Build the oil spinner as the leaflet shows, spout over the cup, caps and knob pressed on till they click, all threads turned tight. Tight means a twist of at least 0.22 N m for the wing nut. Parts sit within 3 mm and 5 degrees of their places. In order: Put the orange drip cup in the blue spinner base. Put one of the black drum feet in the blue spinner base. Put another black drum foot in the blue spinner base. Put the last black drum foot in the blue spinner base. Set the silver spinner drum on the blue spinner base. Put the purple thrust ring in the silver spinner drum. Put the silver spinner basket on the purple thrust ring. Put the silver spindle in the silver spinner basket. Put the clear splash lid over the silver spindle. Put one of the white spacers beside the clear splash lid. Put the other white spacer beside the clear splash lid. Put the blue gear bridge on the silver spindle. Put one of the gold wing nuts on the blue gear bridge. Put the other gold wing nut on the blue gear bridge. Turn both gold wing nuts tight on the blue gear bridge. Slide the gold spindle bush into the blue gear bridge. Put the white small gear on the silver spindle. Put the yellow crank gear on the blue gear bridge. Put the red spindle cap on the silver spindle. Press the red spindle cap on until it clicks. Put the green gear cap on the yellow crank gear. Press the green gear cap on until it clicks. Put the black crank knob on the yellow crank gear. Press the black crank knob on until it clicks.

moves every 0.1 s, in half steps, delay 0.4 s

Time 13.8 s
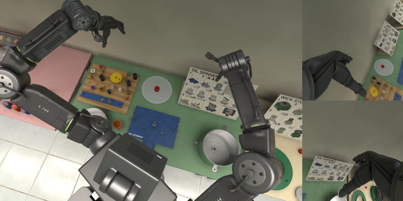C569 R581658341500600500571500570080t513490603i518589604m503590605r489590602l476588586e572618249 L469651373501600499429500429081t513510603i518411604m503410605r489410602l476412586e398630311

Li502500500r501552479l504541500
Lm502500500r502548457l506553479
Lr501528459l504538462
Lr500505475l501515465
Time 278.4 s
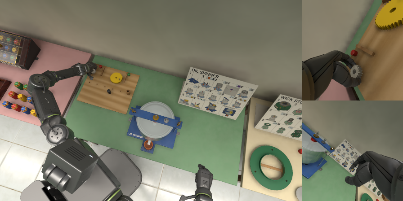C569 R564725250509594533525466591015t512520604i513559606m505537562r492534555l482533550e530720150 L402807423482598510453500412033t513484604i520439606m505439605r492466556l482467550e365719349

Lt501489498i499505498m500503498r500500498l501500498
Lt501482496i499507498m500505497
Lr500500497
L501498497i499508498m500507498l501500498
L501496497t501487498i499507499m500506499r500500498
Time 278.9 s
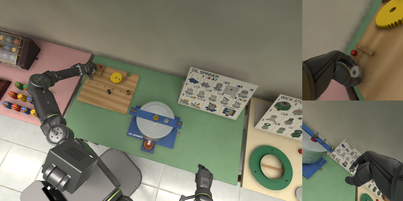C569 R564725250509594533525466591015t512520604i513559606m505537562r492534555l482533550e530720150 L402807423482598510453500412030t513485605i520442606m505443606r492466556l482467550e365719349

Lt501490498i499506499m500505499r500500498l500500498
Lr500500498l500500498
Lr500500498
Lr500500498l500500498
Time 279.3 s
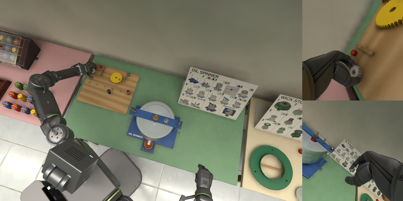C569 R564725250509594533525466591015t512520604i513559606m505537562r492534555l482533550e530720150 L402807423482598510453500412027t512482604i520442605m505442605r492466553l483467548e365719349

hold
L499496498r500499498l500499498
L499478498
L500458496500504500500
L509442488500508500500
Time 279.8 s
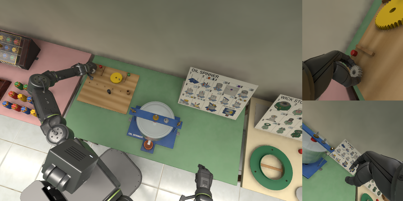C569 R564725250509594533525466591015t512520604i513559606m505537562r492534555l482533550e530720150 L403806423482598510453500412028t512483604i520442605m505442605r492467550l482467544e365718349

L520438478500514500500t502489498r500499499l500499499
L545440457500520500500
L567444438500524500500
L586444423500528500500t501488498m500506498r499499499
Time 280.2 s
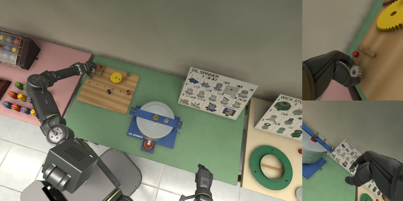C569 R564725250509594533525466591015t512520604i513559606m505537562r492534555l482533550e530720150 L403803423482598510452500412028t512483604i520442605m505442605r492466548l482466543e364718348

L594442414500530500500t501486497i499507498
L599442409500532500500t501484497i499508498m499507498
L599442407500532500500
L599442407500532500500
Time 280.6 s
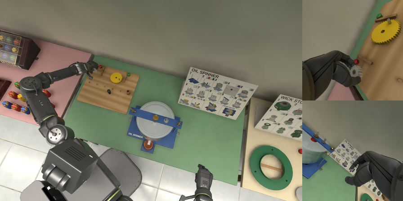C569 R564725250509594533525466591015t512520604i513559606m505537562r492534555l482533550e530720150 L410794416483598512443500418028t513483604i520442605m505442605r492465547l482465542e358717344

L600442409500532500500
L600444409499532498500
L602444408499532498500
L601444406499532498500
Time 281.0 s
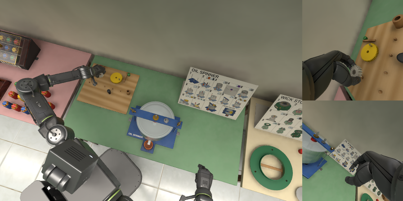C569 R564725249509594533525466591015t512520604i513559606m505537562r492534555l482533550e530720150 L427784401485598515429500430027t513482605i520443605m505442605r491464547l482465542e356716342

L599444407500532500500
L599444407498532501500
L599444407498532501500e560478538
L600442409499532498500e568472540
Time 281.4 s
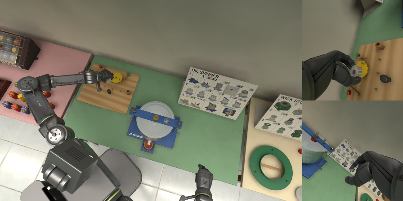C569 R564725250509594533525466591015t512520604i513559606m505537562r492534555l482533550e530720150 L444775386488598518417500444027t513482605i520443605m504442605r491464547l482465542e359715345

L599444409499532498500e575470541
L599444409499532498500t500487497i500507498m501506498e581466540
L598444408500532500500t500486496e594464538
L598442408500532500500t500490498i500505499m500505498e601460534
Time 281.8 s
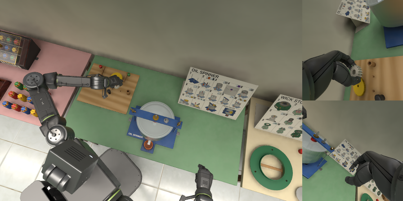C569 R564725250509594533525466591015t512520604i513559606m505537562r492534555l482533550e529720150 L460766372491598519409500459027t513482605i520443605m504442605r491464547l482465542e368712351

L598442408500530500500t500488497i499506499e605458529
L598444408499530498500t501486497m499506498e610456522
L597444410499532498500t501485496i499507498m500507497
L597444410499532498500t502485497
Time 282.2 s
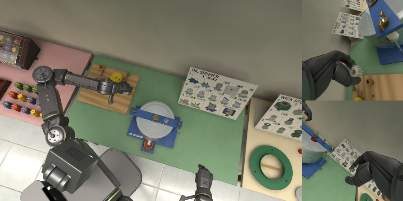C569 R564725249509594533525466591015t512520604i513559606m505537562r492534555l482533550e530720150 L476757357494598521403500475028t512483604i521443605m506442605r491464547l482465542e382707357

L597442410499532498500
L599444409499532498500t502490498i499505499m500505499
L596444409500532500500e615458485
L592446413500530500500t501488498i499506499e609460479
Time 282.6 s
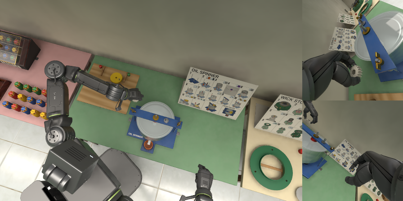C569 R564725249509594533525466591015t512520604i513559606m505537562r492534555l482533550e529720150 L492748343498598521400500492027t512482604i521443605m505442605r491464547l482465542e399700360

L584452420500528500500t501486497i499507498m500507498e598466476
L566470437499524498500t501485497i499508498e575482479
L545492457499520498500
L523518476499516498500m499507497
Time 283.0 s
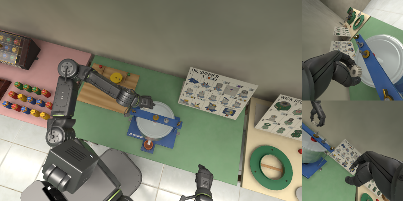C569 R565725249509594533525466591015t512520604i513559606m505537562r492534555l482533550e529720150 L506740331501598521400499507028t513483604i520443605m505442605r491464547l482465542e413695359

L510534490t502489498i499505499m499505498
L501532497499506498500
hold
Lt501489498
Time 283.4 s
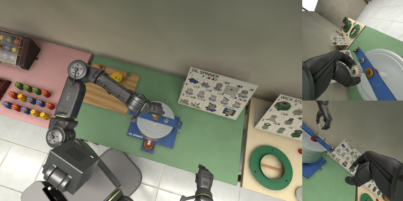C569 R565725249509594533525466591015t512520604i513559606m505537562r492534555l482533550e529720150 L517737320504598521402499521027t512482604i521443605m506442605r491464547l482465542e428691355

hold
hold
hold
hold
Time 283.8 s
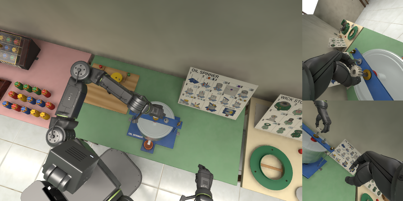C569 R565725249509594533525466591015t512520604i513559606m505537562r492534555l482533550e529720150 L518741320505598520403500524028t513483604i520443605m505442605r491464547l482465542e428694356

hold
L495500503
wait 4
L498502501496498502500
L498508501493496504500
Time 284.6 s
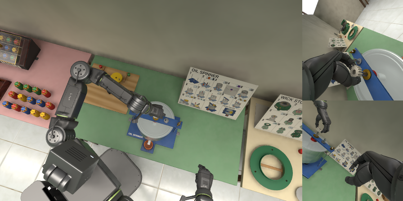C569 R565725249509594533525466591015t512520604i513559606m505537562r492534555l482533550e529720150 L517741320505598520403500524028t513483604i520443605m505442605r491464547l482465542e428694356

L498512501
L498518501
L497524499
L497530499
L497534499499500498500
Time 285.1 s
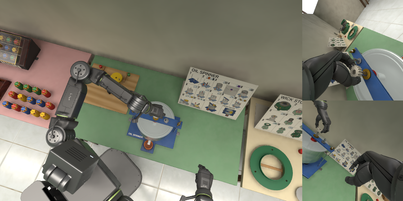C569 R565725249509594533525466591015t512520604i513559606m505537562r492534555l482533550e529720150 L517742320504598518403499523028t513483604i520443605m505442605r491464547l482465542e428695356

L497536499
L496534500
L496526500
hold
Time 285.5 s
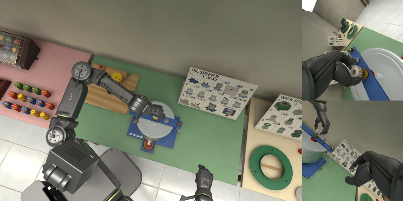C569 R565725249509594533525466591015t512520604i513559606m505537562r492534555l482533550e529720150 L517745320503599517402499522028t513483604i520443605m505442605r491464547l482465542e429696356

Lt499489498
L497502499
hold
hold
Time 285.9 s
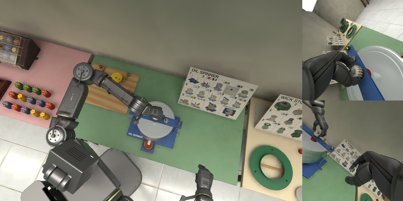C569 R565725249509594533525466591015t512520604i513559606m505537562r492534555l482533550e529720150 L517751320503599517402500522028t513483604i520443605m505442605r491464547l482465542e429699357

hold
Lt501494499i499503499m500502499
L498496501t501500500i500499500m500501500
Lt500501500m500499500
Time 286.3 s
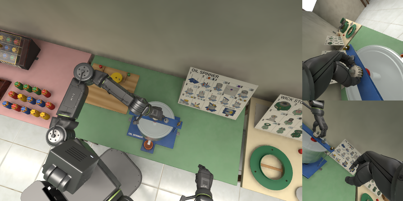C569 R565725249509594533525466591015t512520604i513559606m505537562r492534555l482533550e529720150 L517752320503599517402500522028t511483604i520443605m505442605r491464547l482465542e429700357

L498492501t500502500i500498500m500498500
L496482500t500502500i500498500m500497500e498482496
L496470500t500503500i500497500m500497500e498478496
L496454500t500507500i500491500m500492500r500500502l500502502
L497440499t501505500r500501503l500502504
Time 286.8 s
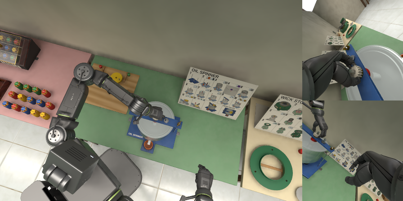C569 R565725249509594533525466591015t512520604i513559606m505537562r492534555l482533550e529720150 L518751320503599517402500522030t512484604i520442605m505441605r491464547l482465542e429700357

L497442499t501503500r500501506l500501503
L497452499r500501505l501501505
L497470499
L496484500
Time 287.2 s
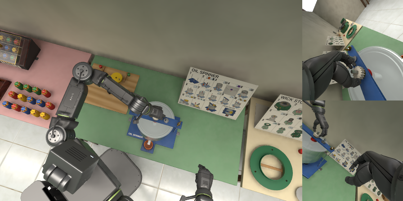C569 R565725249509594533525466591015t512520604i513559606m505537562r492534555l482533550e529720150 L517746320504599517402500522041t512489605i520435606m505435605r491464548l482466543e428696356

Lr500500502
Ll500500501
hold
hold
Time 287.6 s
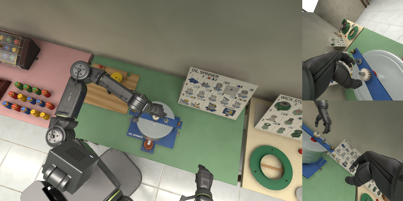C569 R565725249509594533525466591015t512520604i513559606m505537562r492534555l482533550e529720150 L518740320504599517402500522046t512491604i520432605m505432605r491466553l482467548e428694356

Lt500501500i500497500m500499500
Lt500510500i500487498m500492499r500500503l500500501
Lt499526496i499472493m500478496r499493525l501500513
Lt500535488i498465486m499469491r497463541l497482534
Lt498530486i497472487m498466487r498430530l493447533
Lt500518487i498484490r499434511l491429508
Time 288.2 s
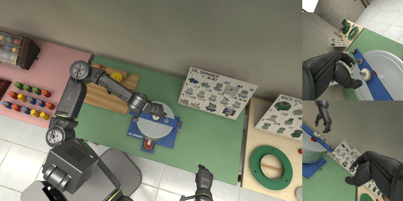C569 R565725249509594533525466591015t512520604i513559606m505537562r492534555l482533550e529720150 L517739320503599517402500522048t513491605i520430605m505431605r491466555l482468550e428693356

Lt501508492m499488493r501461495l494443487
Lr501484493l498473482
Lt501501499r500492495l500492491
L490504508500498500500t500495505i500506505m500507505r500502503l503504504
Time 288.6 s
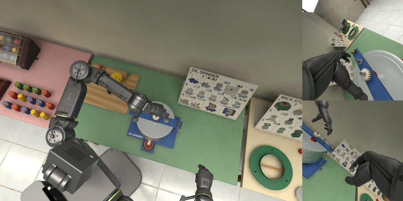C569 R565725249509594533525466591015t512520604i513559606m505537562r492534555l482533550e529720150 L517739320503599517402500522081t511527594i518394593m504396595r489419598l477437589e428693356

L480512522500494500500t500489509i500511509m500511509r500504504l502504505
L462524543497488499500t500494506i500501501m500501500r500504503
L443538567496484500500t500501499i500501501m500501501r500502501
L429548587495480498500t500501499i500504502m500504502r500504503l501504504e413534520
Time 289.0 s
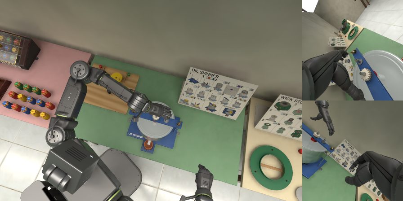C569 R565725249509594533525466591015t512520604i513559606m505537562r492534555l482533550e529720150 L517739320503599517402500522081t513531589i518390590m503389591r490391589l474395570e428693356

L420556596495476498500i500506504m500505504r500504503e400536518
L416556601495474498500t500497502m500504503e395536512
L415558599496474500500t500496502
L416558601496476500500t500497503i500499500
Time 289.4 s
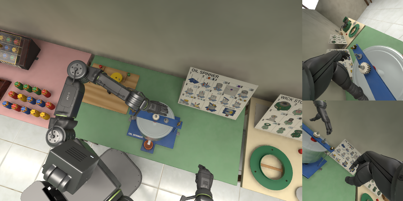C569 R565725249509594533525466591015t512520604i513559606m505537562r492534555l482533550e529720150 L512743328503599516401500516081t513526595i518395594m503395595r490396593l476400576e418698359

L416558601496476500500t500497502i500502501m500502501
L415558603496474500500t500500501i500501500m500501500
L414558602496474500500t500499500i500501500
L414560602495474498500i500499500
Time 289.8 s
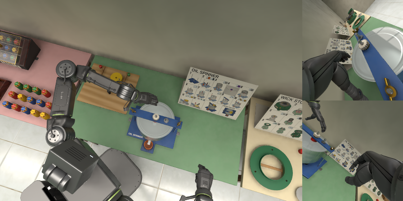C569 R564725249509594533525466591015t512520604i513559606m505537562r492534555l482533550e529720150 L499752343502599513400501502081t513522596i518401598m503400599r490399596l477403579e402704361

L414558602495474498500e432524480
L416558601495474498500e439520481
L416558601496474500500e450514480
L416558601496476500500
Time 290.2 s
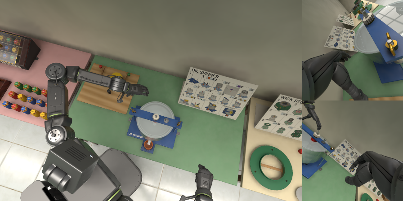C569 R564725249509594533525466591015t512520604i513559606m505537562r492534555l482533550e529720150 L486762360500600510401501488081t513521598i517402598m503401599r490399596l477403579e387710359

L415558603496476500500
L417558602496474500500
L416558601495474498500
L416558601496474500500
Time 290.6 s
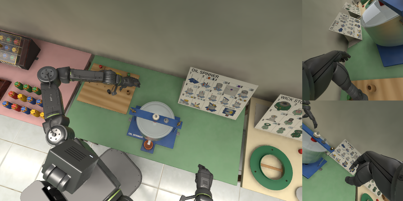C569 R564725249509594533525466591015t512520604i513559606m505537562r492534555l482533550e529720150 L474771376500600506403502474081t513520598i517401598m503401599r490400596l477403579e378713356

L418558600497476499500
L425556591497476499500
L437554573497478499500
L455552552497482499500
